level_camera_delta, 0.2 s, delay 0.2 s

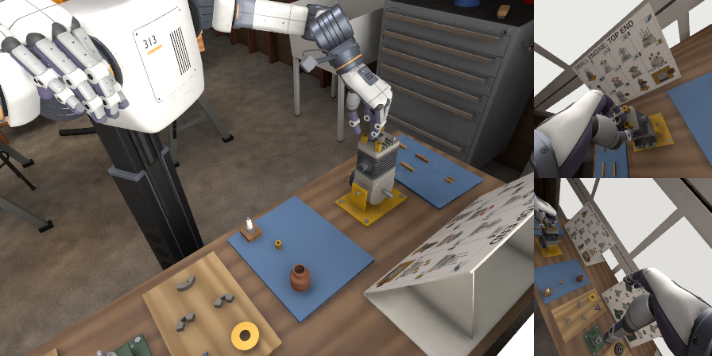R -240 173 363, 0 100 0, 91 0 -41, 96, tips 15 -12 123, 21 106 124, 4 106 125, -13 107 122, -28 104 102. L 167 446 625, -1 100 0, -74 -1 67, 9, tips 15 -29 125, 15 -64 125, 7 -43 70, -10 -41 63, -21 -39 58. Base. Camera 668, -7 67 74, 99 10 0

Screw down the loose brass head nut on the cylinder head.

R500500499 L500502499500475499499t500500500i500500500m500500503r500500502l500500501 B500500500
